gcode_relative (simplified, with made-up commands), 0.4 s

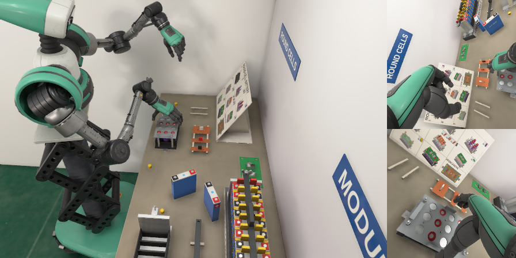R 419 44 913, 0 5 -100, 97 -26 -1, 96, tips 15 -20 119, 21 114 119, 4 114 120, -13 115 117, -28 111 98. L 488 155 1189, 22 13 -97, -49 87 0, 24, tips 15 -20 125, 15 -74 126, 7 -44 74, -10 -40 66, -21 -39 59. Base. Camera 322 -1040 1785, 16 74 -65, 98 -20 1

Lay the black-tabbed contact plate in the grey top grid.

T1 G91 G1 X0.0 Y0.0 Z0.0 A0.0 B0.0 C0.0 S72.1
T1 M100 (thumb) 0.0 8.4 4.4
T1 M100 (index) -6.0 -8.2 4.3
T1 M100 (middle) 2.1 -66.7 -41.8
T1 M100 (ring) 2.0 -74.7 -41.8
T1 M100 (little) 6.7 -71.3 -19.0
T2 G91 G1 X0.0 Y0.0 Z0.0 A0.0 B0.0 C0.0 S24.1
